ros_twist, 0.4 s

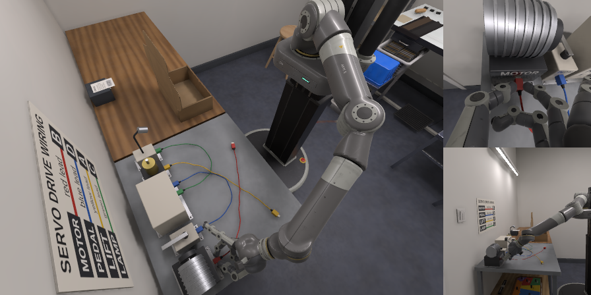R 758 357 855, 65 -35 -68, -28 -93 22, 11, tips 0 -12 173, 30 125 157, 0 22 178, -30 -25 119. Camera 801 399 1669, -33 -42 -84, -80 61 1

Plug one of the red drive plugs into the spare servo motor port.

twist: {linear: {x: -0.009, y: -0.003, z: -0.001}, angular: {x: 0.00, y: 0.00, z: 0.00}}
gripper: {position: 0.000}
thumb: {thumb_x: 0.000, thumb_y: 0.000, thumb_z: 0.000}
index: {index_x: 0.000, index_y: 0.000, index_z: 0.000}
middle: {middle_x: 0.000, middle_y: 0.000, middle_z: 0.000}
ring: {ring_x: 0.000, ring_y: 0.000, ring_z: 0.000}
